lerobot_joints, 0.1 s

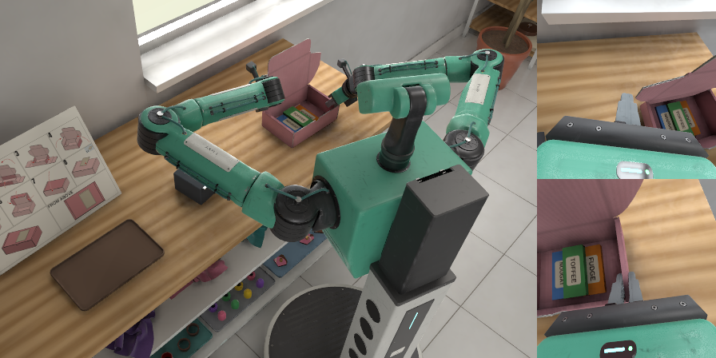R joints 97 53 -108 116 59 -55 56, 626 -213 56, 54 16 -83, 31 -95 1, 9. L joints 102 36 -100 117 51 -76 87, 634 104 159, 71 -2 -70, -3 -100 0, 0. Torso joints 547. Base. Camera -606 701 1293, 59 -33 -74, -43 -90 5
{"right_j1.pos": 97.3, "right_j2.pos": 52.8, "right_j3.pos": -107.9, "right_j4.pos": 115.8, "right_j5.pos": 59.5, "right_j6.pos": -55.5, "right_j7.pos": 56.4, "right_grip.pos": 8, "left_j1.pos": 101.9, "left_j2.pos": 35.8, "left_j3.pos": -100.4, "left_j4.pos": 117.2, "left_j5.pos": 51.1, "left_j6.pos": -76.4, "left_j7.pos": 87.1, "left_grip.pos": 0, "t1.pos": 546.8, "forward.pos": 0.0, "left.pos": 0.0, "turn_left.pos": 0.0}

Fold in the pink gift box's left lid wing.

{"right_j1.pos": 97.4, "right_j2.pos": 52.7, "right_j3.pos": -108.0, "right_j4.pos": 115.8, "right_j5.pos": 59.5, "right_j6.pos": -55.7, "right_j7.pos": 56.4, "right_grip.pos": 0, "left_j1.pos": 101.8, "left_j2.pos": 36.7, "left_j3.pos": -100.0, "left_j4.pos": 114.4, "left_j5.pos": 52.0, "left_j6.pos": -74.5, "left_j7.pos": 83.9, "left_grip.pos": 0, "t1.pos": 546.5, "forward.pos": 0.0, "left.pos": 0.0, "turn_left.pos": 0.0}
